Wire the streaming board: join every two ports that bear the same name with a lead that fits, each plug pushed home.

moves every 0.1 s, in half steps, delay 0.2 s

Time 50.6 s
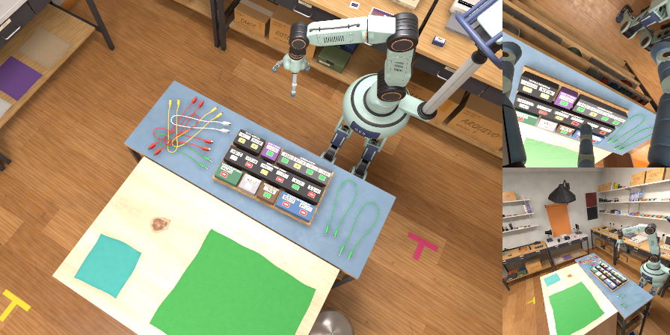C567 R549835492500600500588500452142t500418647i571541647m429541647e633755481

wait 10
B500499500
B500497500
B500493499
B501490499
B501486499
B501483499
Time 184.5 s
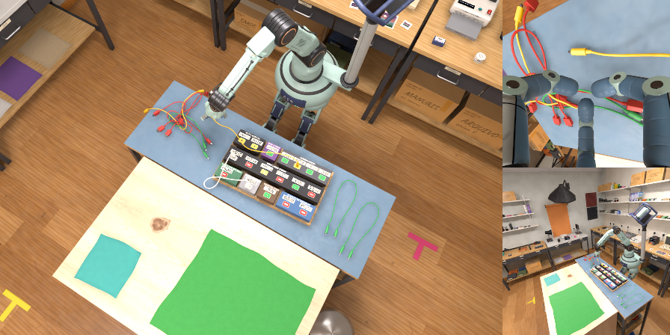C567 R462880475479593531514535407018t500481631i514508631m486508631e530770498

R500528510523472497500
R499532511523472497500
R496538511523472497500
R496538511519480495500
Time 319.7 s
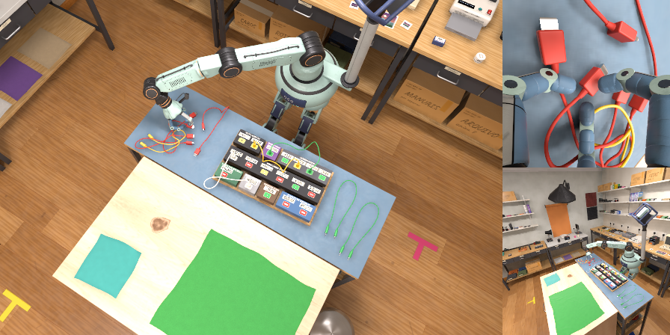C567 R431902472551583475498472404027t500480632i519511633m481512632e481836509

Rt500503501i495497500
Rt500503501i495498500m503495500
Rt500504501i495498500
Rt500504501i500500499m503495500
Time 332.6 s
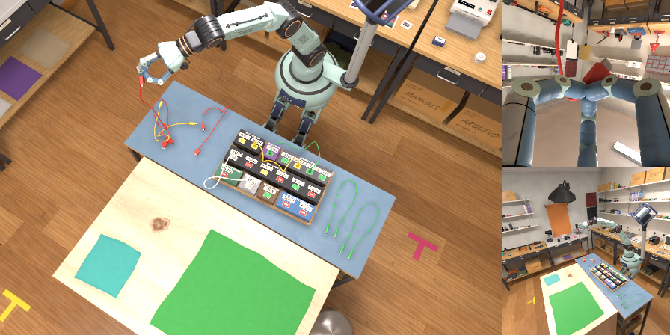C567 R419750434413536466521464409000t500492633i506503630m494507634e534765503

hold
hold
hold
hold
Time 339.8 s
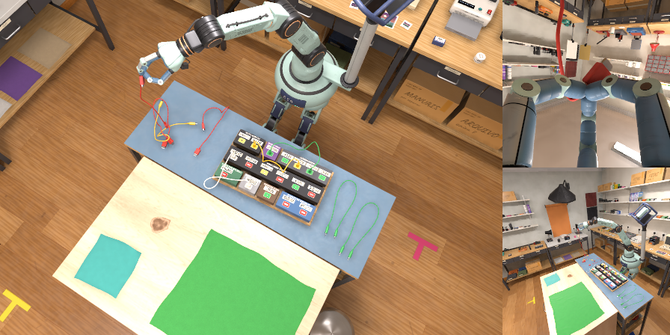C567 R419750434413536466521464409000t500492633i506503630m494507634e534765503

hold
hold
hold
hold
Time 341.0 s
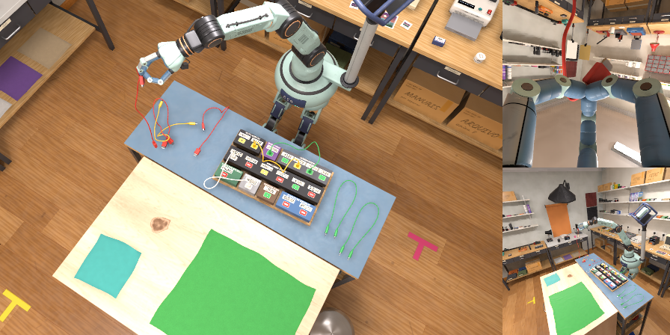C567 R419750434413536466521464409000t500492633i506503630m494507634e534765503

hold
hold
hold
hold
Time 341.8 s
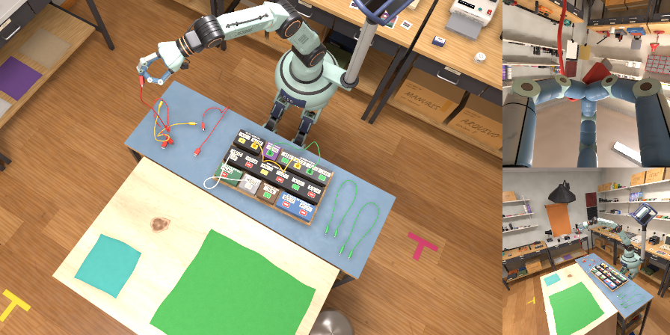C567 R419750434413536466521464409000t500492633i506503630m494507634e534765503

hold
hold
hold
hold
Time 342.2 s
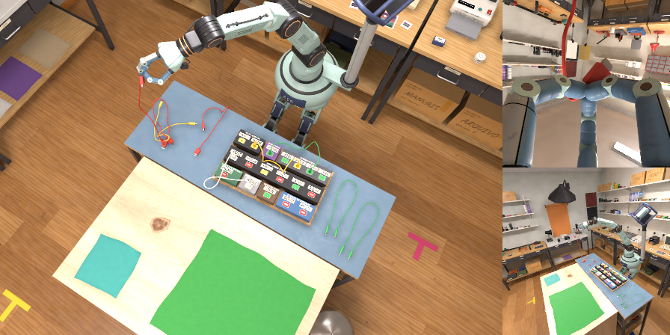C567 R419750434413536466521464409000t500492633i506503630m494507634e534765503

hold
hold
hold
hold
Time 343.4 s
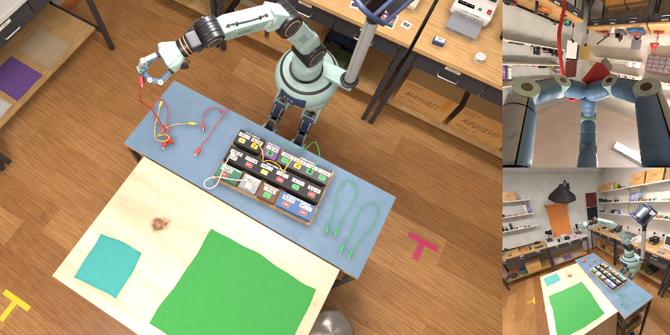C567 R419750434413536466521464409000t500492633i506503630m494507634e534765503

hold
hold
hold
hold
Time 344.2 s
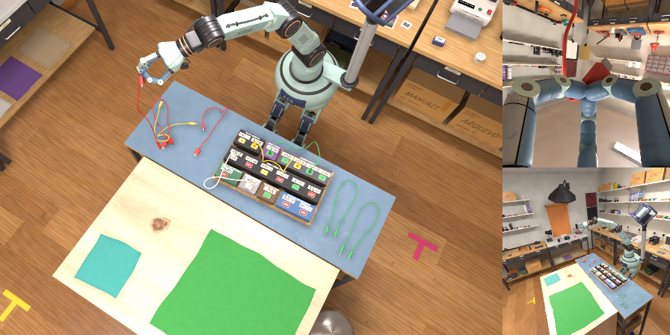C567 R419750434413536466521464409000t500492633i506503630m494507634e534765503

hold
hold
hold
hold
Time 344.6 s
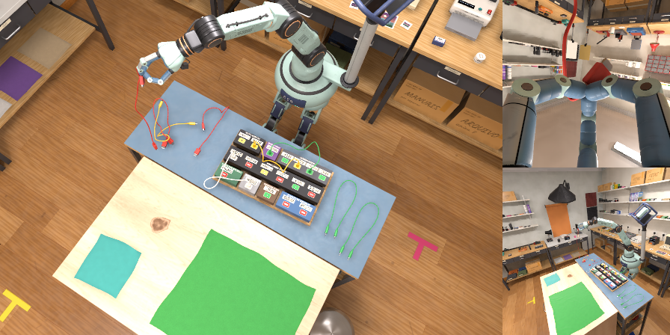C567 R419750434413536466521464409000t500492633i506503630m494507634e534765503

hold
hold
hold
hold
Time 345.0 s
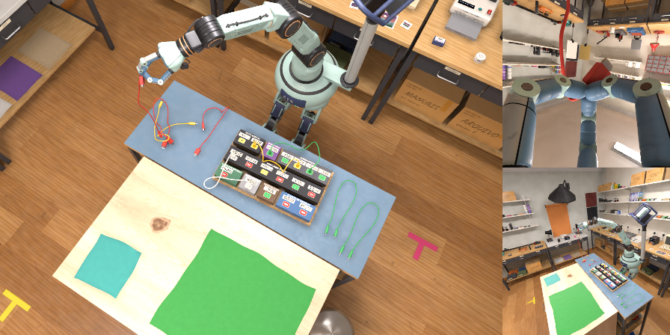C567 R419750434413536466521464409000t500492633i506503630m494507634e534765503

hold
hold
hold
hold
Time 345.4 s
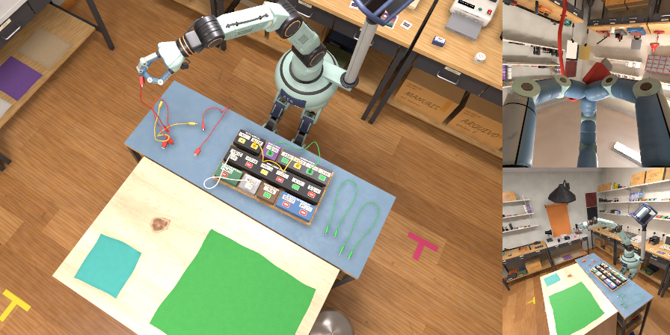C567 R419750434413536466521464409000t500492633i506503630m494507634e534765503

hold
hold
hold
hold
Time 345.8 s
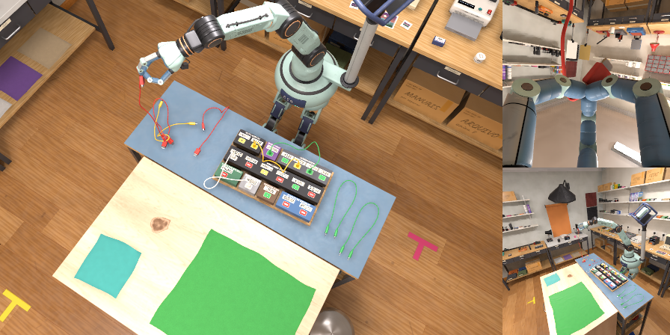C567 R419750434413536466521464409000t500492633i506503630m494507634e534765503

hold
hold
hold
hold
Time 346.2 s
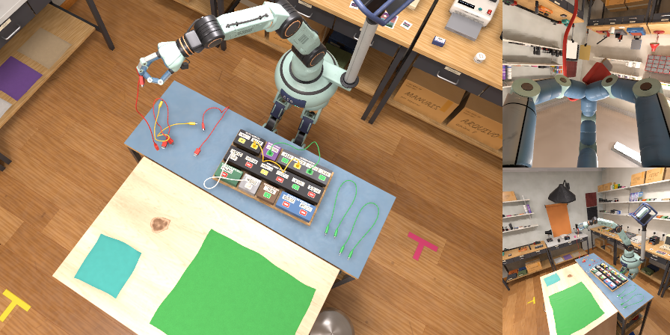C567 R419750434413536466521464409000t500492633i506503630m494507634e534765503

hold
hold
hold
hold
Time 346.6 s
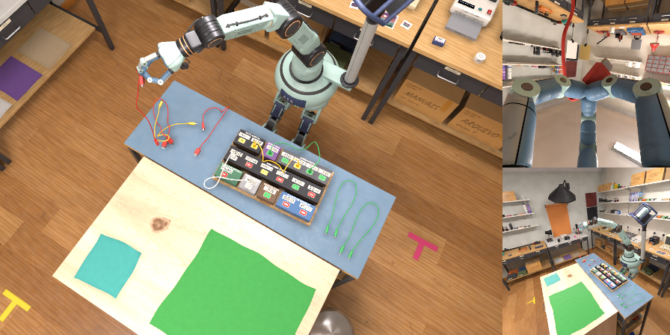C567 R419750434413536466521464409000t500492633i506503630m494507634e534765503

hold
hold
hold
hold
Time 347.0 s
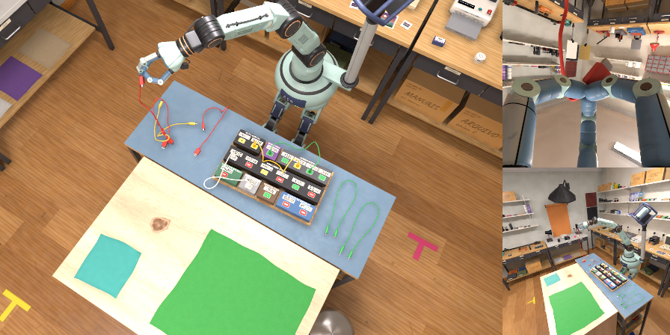C567 R419750434413536466521464409000t500492633i506503630m494507634e534765503

R516504472502494499500
R534510443500490497500
R549512423500486500500
R556512416500484500500
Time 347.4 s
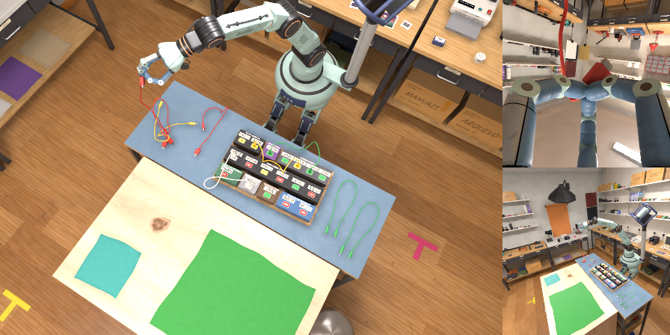C567 R420750432414537464522464409000t500492633i506503630m494507634e534766503

R561514412501484502500t500510493i492496494m513489488
R562516411501486502500t500509494i494497496m511490490
R566516413501486502500
R567516414501484504500
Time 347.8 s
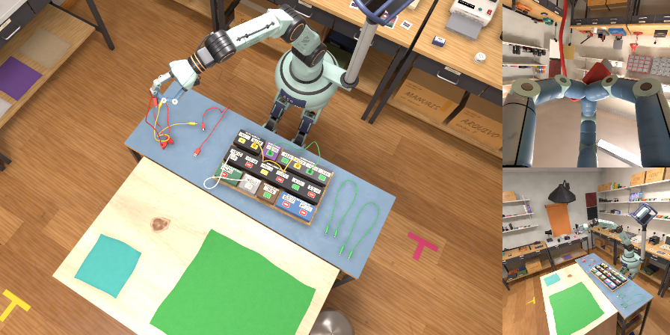C567 R432753414418537456531464412000t500492633i506503630m494507634e537766498

R569516416501484504500
R571512416501486504500
R573512418499486506500
R573510418499484506500
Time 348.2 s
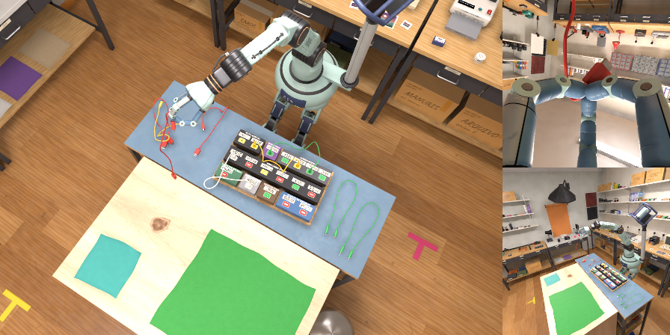C567 R444756398422535449540466415000t500492633i506503630m494507634e541767493

R575510421499486506500
R575514424501486507500
R578526431502486509500
R575540444506488508500
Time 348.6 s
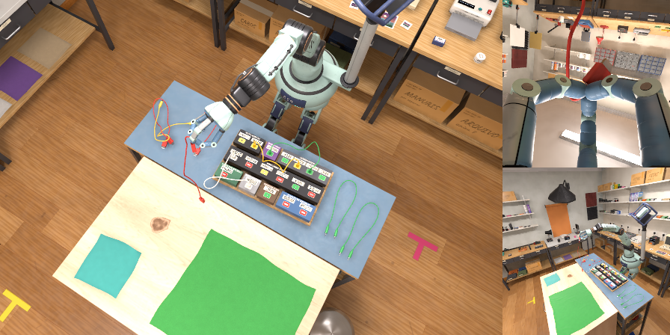C567 R462758378427532440551468420000t500492633i506503630m494507634e545770487

R567564468512490506500
R552588492520492502500
R545596508522492503500i493496495m512490489
R546596517524492504500t500510493i492495494m513489488
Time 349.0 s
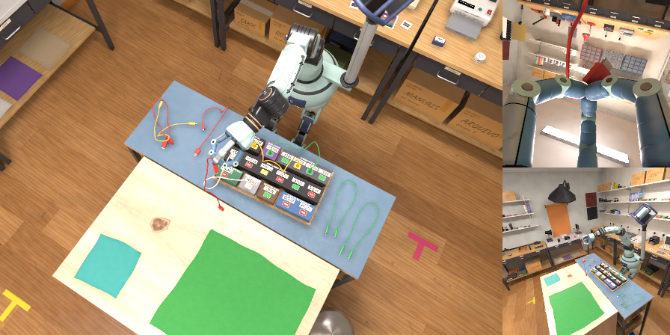C567 R478768366430532436559475423000t500492633i506503630m494507634e550770485

R553592525522492503500t500511491i490495492m515488486
R556586532522492503500t500512491i490494492
R560582537522490503500
R562582538522488503500
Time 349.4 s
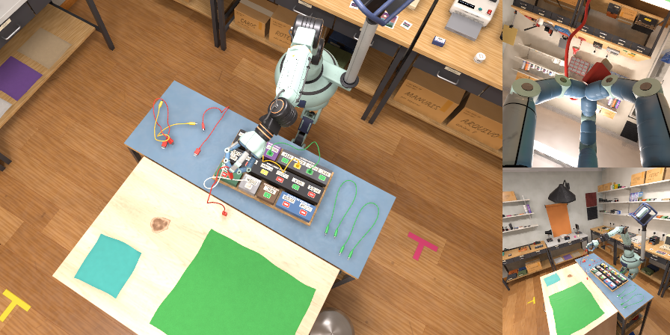C567 R488788369433540438564490424000t500492633i506503630m494507634e554765491

R566580529521486504500
R570580521519484505500
R574578510518482504500
R578576505515480503500
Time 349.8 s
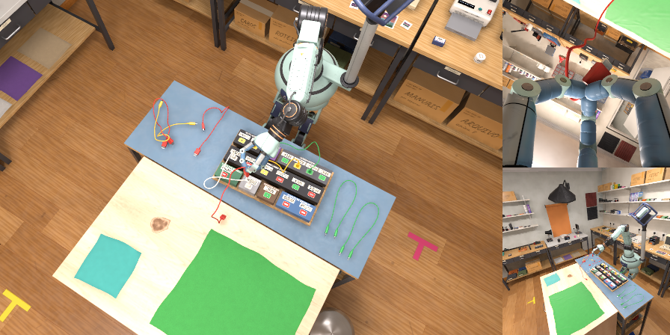C567 R502806377436547439571503429000t500492633i506503630m494507634e558761498

R577574498514480502500
R579574491514478502500t500511493i491495494m513489488
R579574484512478503500t500510493i493496495m512490489
R578574480510480503500t500509493
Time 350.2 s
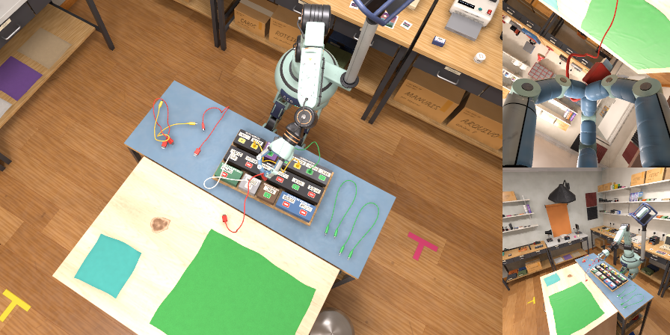C567 R518823378444552436580514441000t500492633i506503630m494507634e561760498

R577572472510480503500m512490489
R576570471510480503500
R577570468508480501500
R575572469507482502500
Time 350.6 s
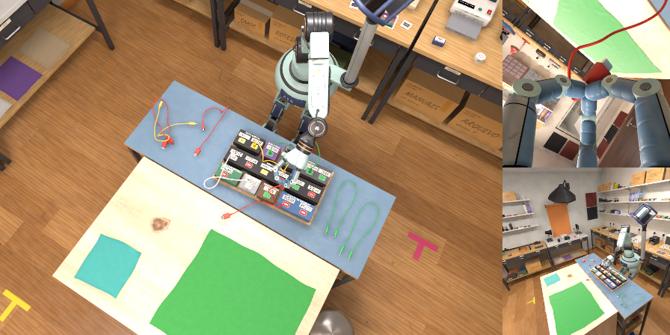C567 R535839373452556432587520455000t500492634i506503630m494507634e564763491

R566578471508482501500t500510493i492496494m512489489
R559586474508484501500t500509493i493496495m512490489
R550594479511488501500t500510493i492496494m512489489
R540592484511492501500t500509493i493496495m512490489
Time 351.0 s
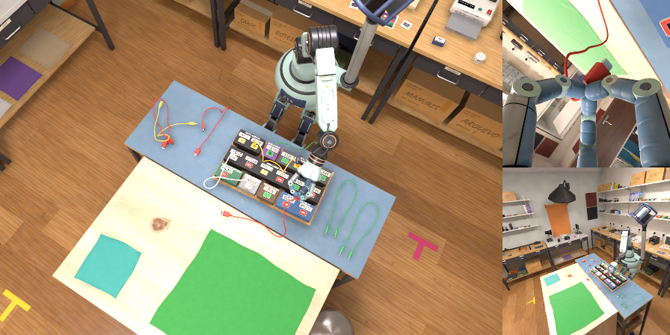C567 R551855366461560430592524469000t500492634i506503630m494507634e568770481

R530578489510494500500
R518552494507496499500
R509526498
R503508500
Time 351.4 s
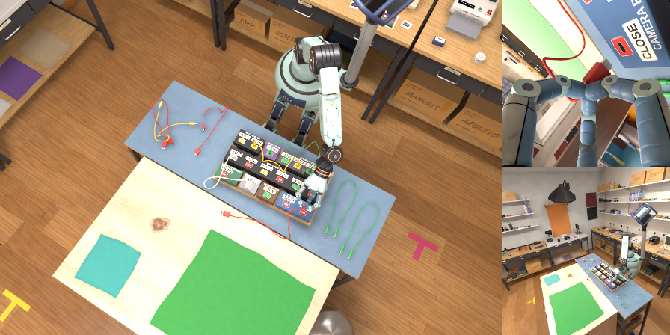C567 R561874362464565433593527477000t500492634i506503630m494507634e571779470

hold
hold
hold
R497500500496496501500
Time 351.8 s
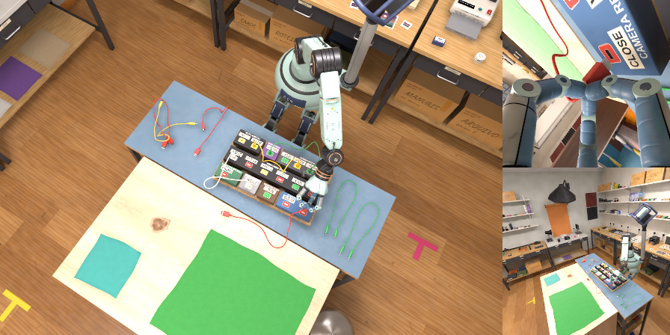C567 R562878362465566433594527478000t500492634i506503630m494507634e572781468

R493504501491488502500
R491510505487484503500
R495510504490488503500
R498510501496494501500
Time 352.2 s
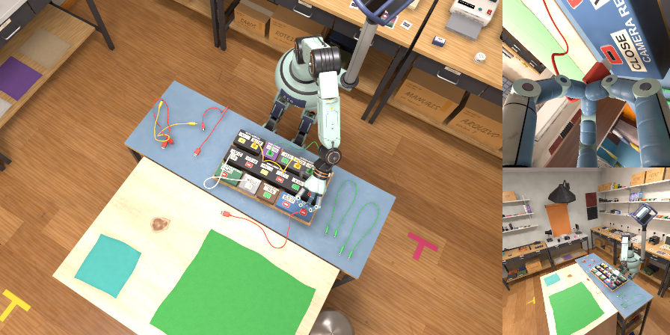C567 R561878362468563429594528482000t500492634i506503630m494507634e571780469

R500510497
R501510494
R501506494
R500504497
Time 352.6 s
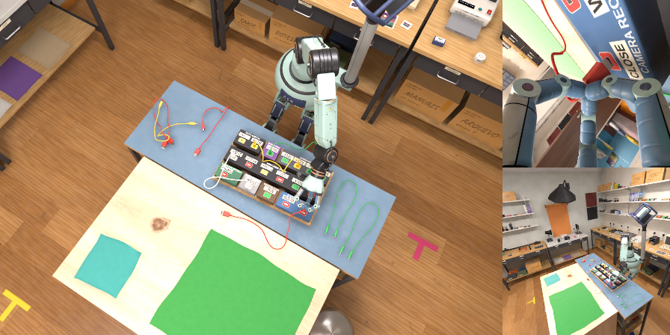C567 R561880362471560425595528485000t500492634i506503630m494507634e570781468

R502506499
R500510500
R500514503t500510493i492496494m513489488
R500518503t500511492i491495493m515488487
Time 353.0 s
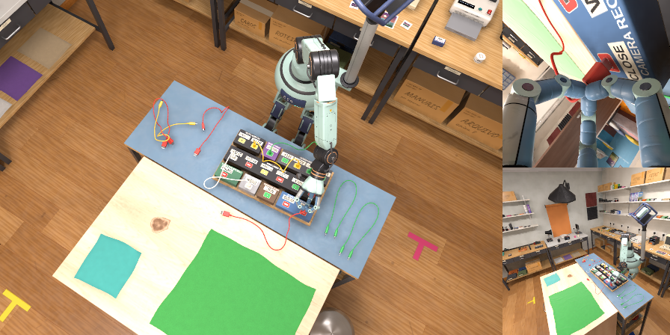C567 R561881361471560425595528485000t500492633i506503630m494507634e570782467

R500522503t500513491i489494492m516488485
R498526501
R498532501
Ri490494492
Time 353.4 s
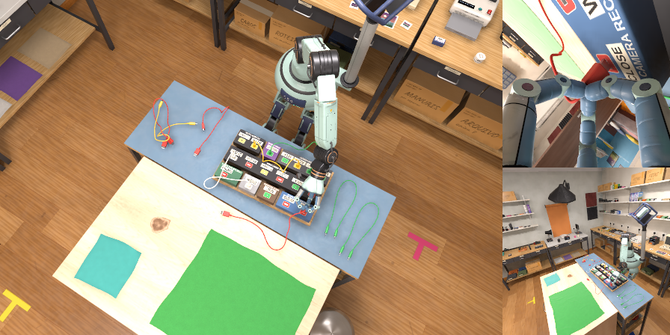C567 R561881361471559425595528485000t500492633i506503630m493507634e570782467

hold
R498502497502500499500
hold
hold
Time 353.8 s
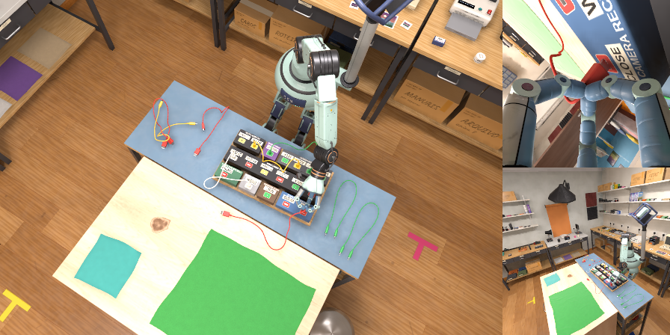C567 R561881362470559425595528485000t500492633i506503630m494507634e570782467

hold
hold
hold
R500498500503500500500
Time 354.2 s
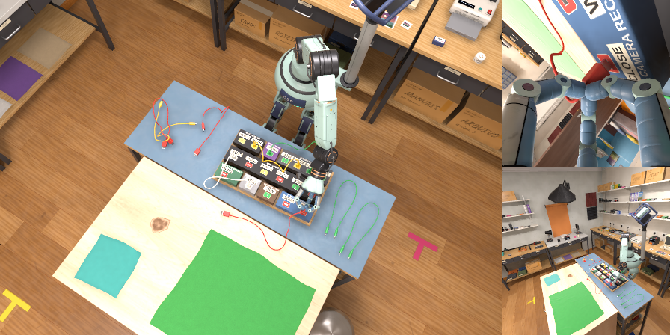C567 R561881361471559425595528485000t500492634i506503630m494507635e570782467

R500490500
R500486500t500511492i491495493m514488487
R500486500t500510493i493496495m512489489
hold
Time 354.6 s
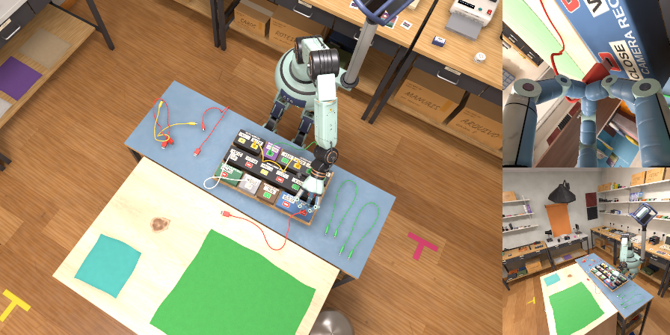C567 R561880361471560425595528485000t500493634i506503631m494507635e570781468

hold
hold
R498500501498496501500
R495502507496486501500
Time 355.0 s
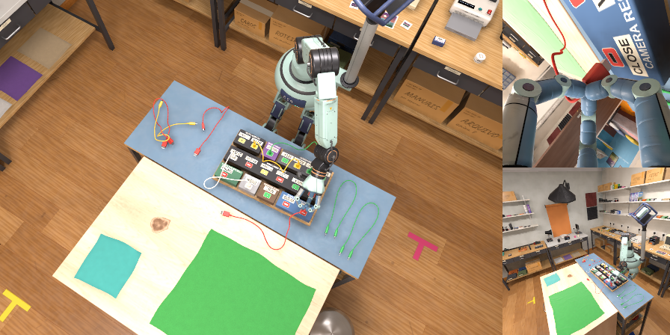C567 R561879361471560425595528485000t500492634i506503631m494507635e570781468

R496504508496486501500
R498508507498492501500
R502510499
R501510494
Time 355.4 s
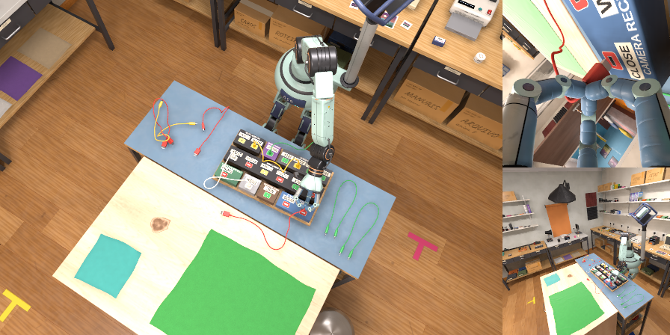C567 R560879362476558422595529491000t500492634i506503631m494507635e568780469

R501508494
R500506497
R502506499
R500510500
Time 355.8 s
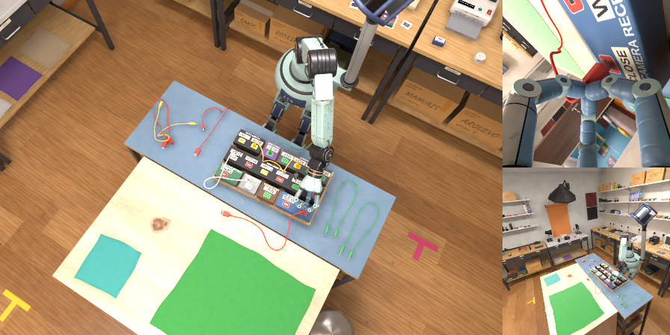C567 R560881362476558422595529492000t500492634i506503631m494507635e568781468

R501514502t500511492i491495493m514489487
R500518503t500512491i490494492m515488486
R498524501t500513490i489494491m517487484
R498528501
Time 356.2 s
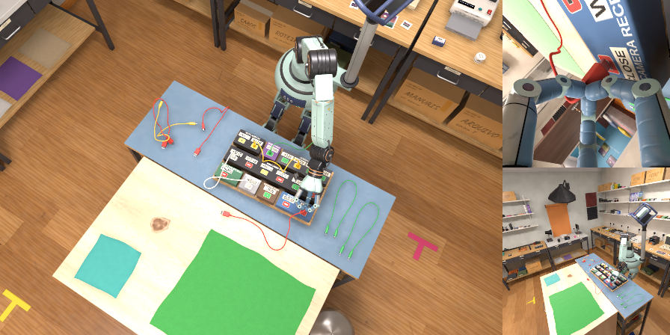C567 R561881362476557421595529492000t500492634i506503631m494507635e568781467

R498532501
R498534501
hold
R499502496502500499500
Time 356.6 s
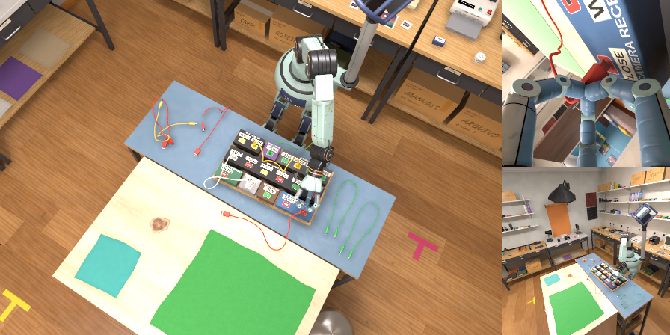C567 R561881362476556421595529492000t500492633i506503630m494507634e568782467

hold
hold
R498504501
hold
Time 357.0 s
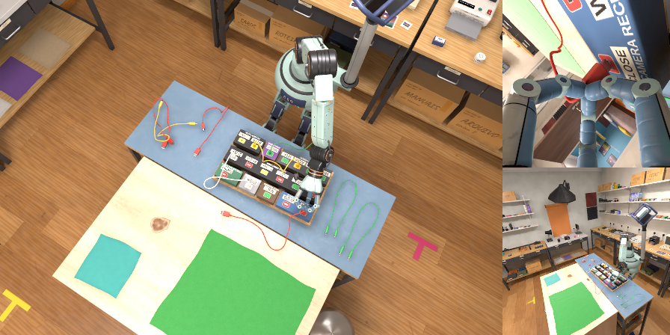C567 R561881361476556421595529492000t500492634i506503630m494507635e568782468

hold
R498496501503500500500
R498488501
R500484500t500511492i491495493m514488487
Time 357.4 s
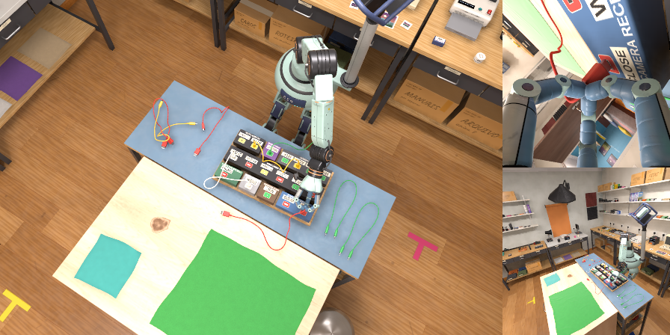C567 R561881362476557421595529492000t500492634i506503630m494507635e568782467

R500486500t500510493i493496495m512489489
R500490500
hold
hold
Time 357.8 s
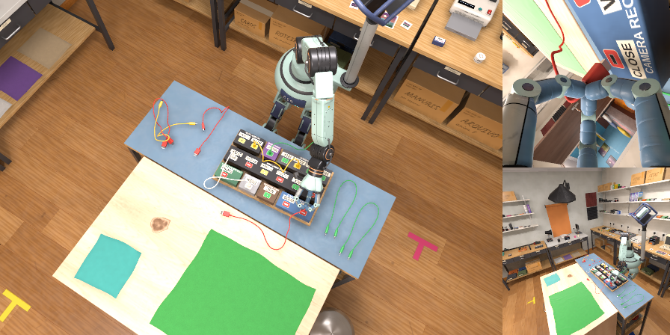C567 R560878362476557422595529492000t500492634i506503631m494507635e568780469

hold
R500500500502506499500
R503500500505516496500
R504502502508522497500
R505502503509524498500
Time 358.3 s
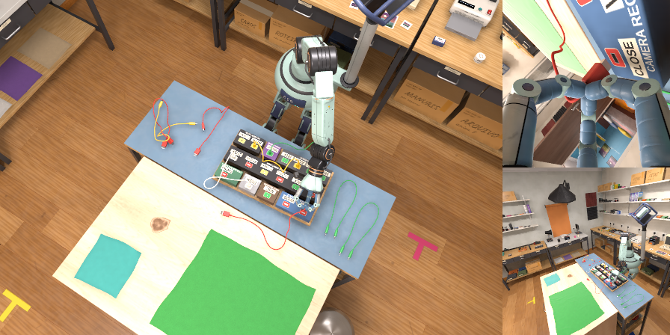C567 R560878362475558422595529491000t500492634i506503631m494507635e568780469

R504504502509520498500
R501508502
R500510500
R500510497
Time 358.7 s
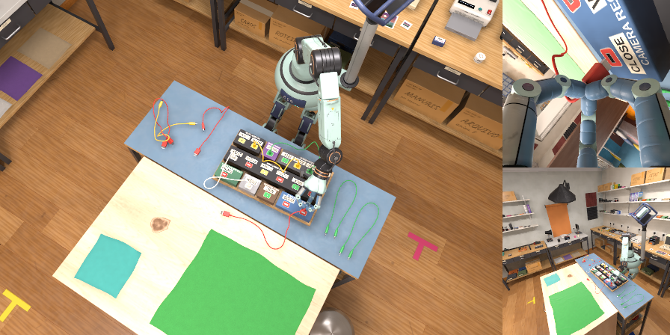C567 R561879362464563431593528477000t500492634i506503631m494507635e572781468

R501508494
R501506494
R500506497
R500508500
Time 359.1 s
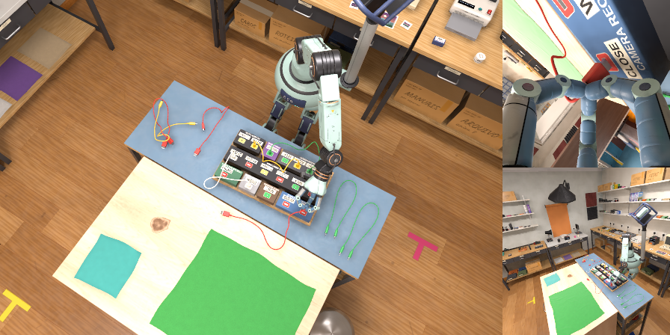C567 R561881362464563432593528477000t500492634i506503631m494507635e572782467

R500512503
R500516503t500511492i491495493m514489487
R501520502t500513490i490494491m516488485
R501526502i489494491m517488484
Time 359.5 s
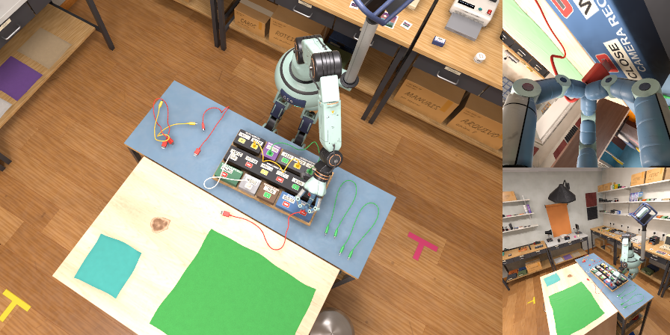C567 R561881362464563431593528476000t500492634i506503631m494507635e572783466

R501530502
R500532500
hold
R499504496500500500500
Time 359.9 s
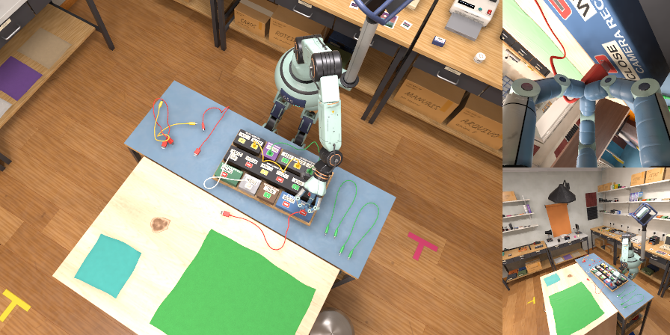C567 R561882362464562431593528476000t500491634i506503630m493506634e572783466

R500502497502500499500
hold
hold
hold
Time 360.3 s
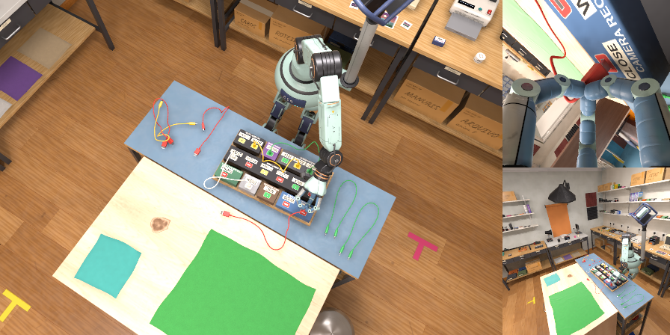C567 R561881362464562431593527476000t500492634i506503631m494506635e572783466

hold
R500504500
R500498503
R501490502
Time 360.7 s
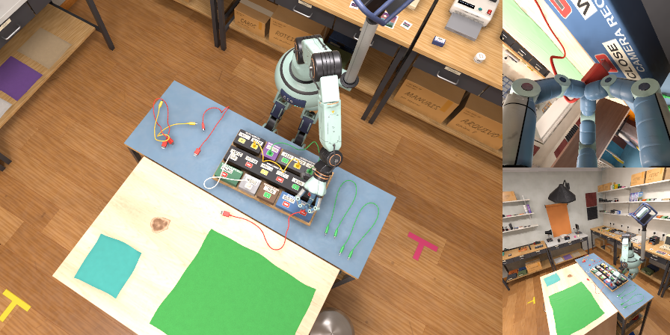C567 R561881362464563431593527476000t500492634i506503631m494506635e572783466

R500486500t500512492i491495493m515489487
R500486500t500510493i493496495m512490489
R499490498
Ri493496494
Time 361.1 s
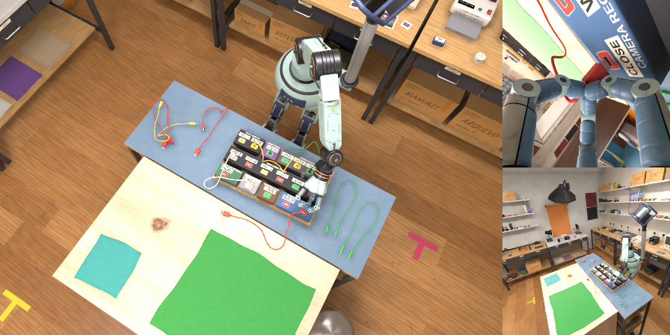C567 R561880362464563431593527476000t500492634i506503631m494507635e572782467

R500500500
hold
R500500500500498500500
R497500505496488501500
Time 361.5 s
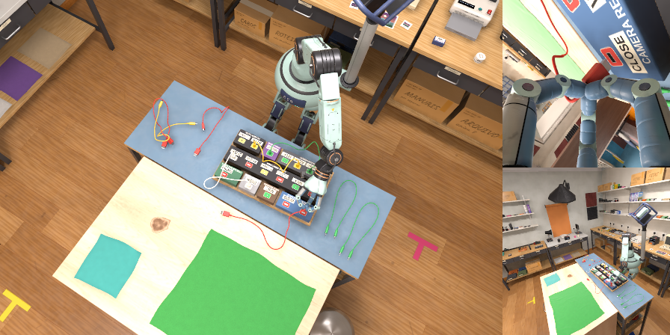C567 R561879362464563431593527476000t500492634i506503631m494507635e572781468

R493502511490478503500
R496506511492482503500
R498510504497492500500
R500510497
